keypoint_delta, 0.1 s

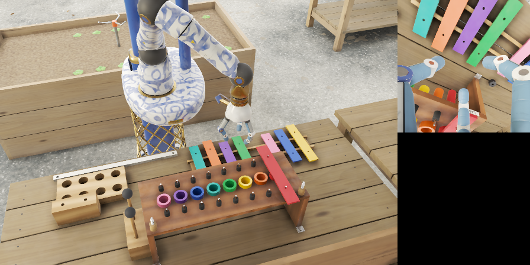R 112 855 927, 0 100 0, 96 0 27, 63, tips 0 -40 147, 34 20 147, -35 20 147. Base. Camera 1040, -2 67 74, 100 3 0

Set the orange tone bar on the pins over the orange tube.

R471546521496501501505500501t500500500i500500500m500500500 B500500500
